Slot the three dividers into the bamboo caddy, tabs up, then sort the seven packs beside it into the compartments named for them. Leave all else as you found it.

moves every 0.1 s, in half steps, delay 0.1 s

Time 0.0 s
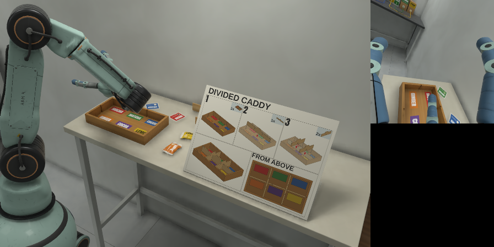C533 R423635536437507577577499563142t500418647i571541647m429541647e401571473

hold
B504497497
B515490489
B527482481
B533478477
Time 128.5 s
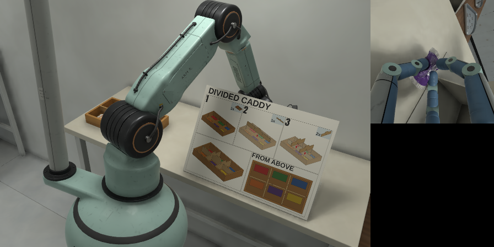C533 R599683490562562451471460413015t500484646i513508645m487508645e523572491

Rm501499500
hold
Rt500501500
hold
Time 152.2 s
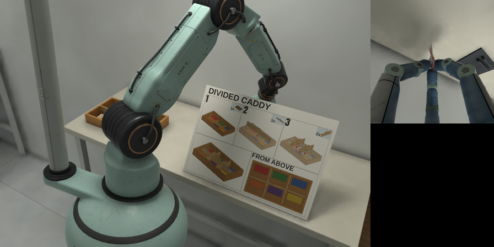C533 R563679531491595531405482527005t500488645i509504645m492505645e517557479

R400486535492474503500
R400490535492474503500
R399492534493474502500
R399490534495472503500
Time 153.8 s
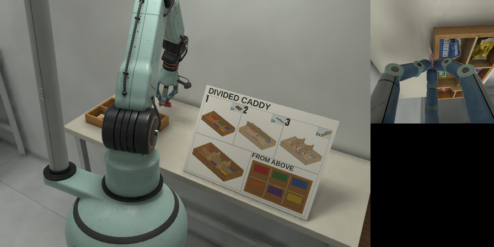C533 R478673558480598505414485452005t500488645i509505645m492504644e480551494

R396504531503472497500
R398506528504472495500
R397506530504474495500
R397510530504474495500
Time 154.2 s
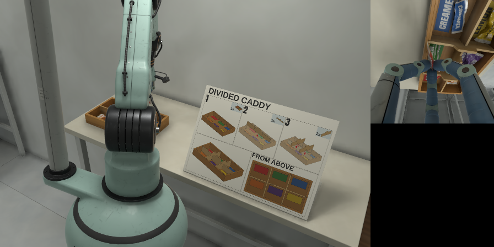C533 R453674565484599501427489433005t500488645i509505645m492504644e466556500

R397516530504474493500
R405524526504476490500
R418530521503480487500
R446538514502488491500
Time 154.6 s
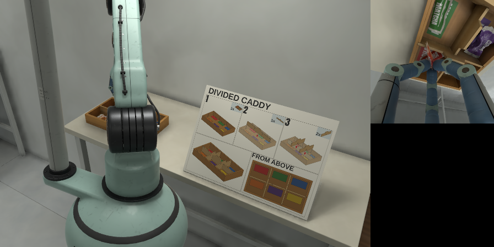C533 R434677571489599500439494421005t500488645i509505645m492504644e457561504

R476542506500494497500
R495540503
R500534500
R500520500t500499501i501501500m499502501
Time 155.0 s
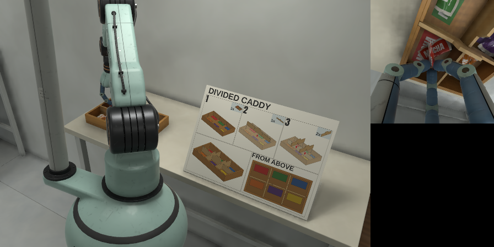C533 R427686573493600500444496417005t500488645i509505645m492504644e451568509

R500506500t500494502i505503501m494504502
R500492500t500489502i511506502m489507502
R501482498t500493501i507504501m492505501
R501478498t500488500i513508501m487508501
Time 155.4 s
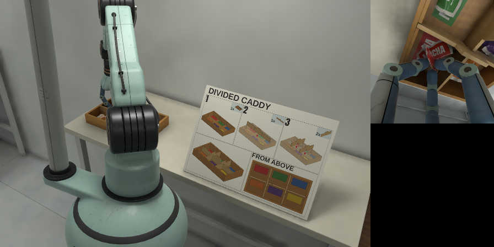C533 R427687573493600500444496418020t500480647i515509646m485509646e451568509

R500480500t500491500
hold
Ri503502500
R500500500
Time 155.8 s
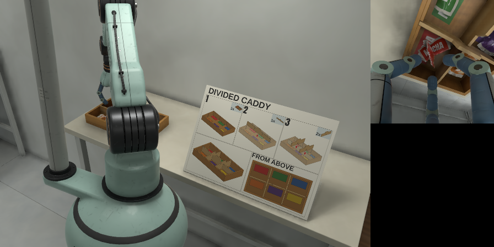C533 R427684572493600500444496418043t500471647i525515647m475515647e451566508

hold
hold
hold
hold
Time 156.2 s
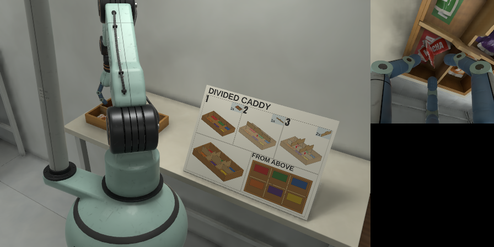C533 R427684572493600500444496418044t500470647i526515647m474515647e451566508

hold
hold
R500482500504498498500
R500462497507494498500t500495500i504502500m496502500
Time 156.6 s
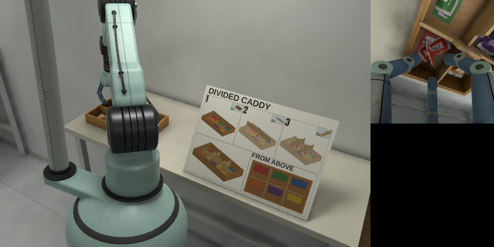C533 R427683572493600500444497417044t500470647i526515647m474515647e451565507

R505444488514484496500t500483500i515508500m485508500
R511436478518476495500t500479500i519510500m482510500
R518426468522472493500
R523424459522472493500i508505499
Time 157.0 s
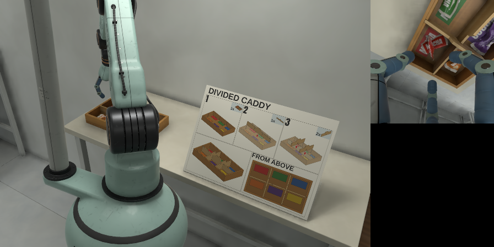C533 R428673570495599509453506412071t500456647i537521647m463521647e453557500

R529420446522472493500
R534420440522472493500
R535422438524474491500
R537426437525474493500
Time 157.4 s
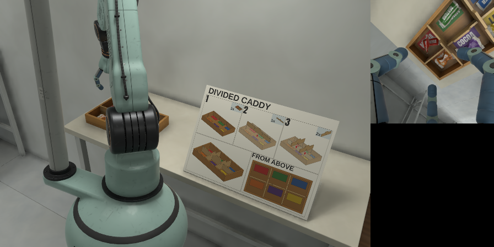C533 R434656560496597526473524407087t500449647i545526646m456525647e459541480

R534434437524474494500
R532440443522476493500
R529448451524476491500
R524456460524476491500
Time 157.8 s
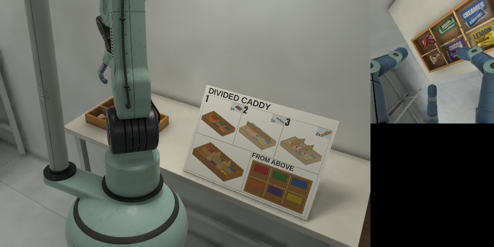C533 R442641547495590543493543410087t500448647i545526646m456525647e468531455

R516468469521476492500
R510482479517480493500
R505492491510488495500
hold
